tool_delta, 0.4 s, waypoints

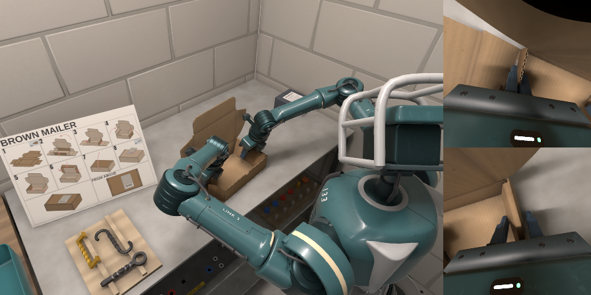R 100 797 854, -22 95 24, 73 1 68, 36. L -63 808 709, -22 96 15, 56 0 83, 3. Base. Camera 825, 0 67 74, 100 0 0

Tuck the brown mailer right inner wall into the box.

R507504502500507501464 L492501522499497502497 B500500500
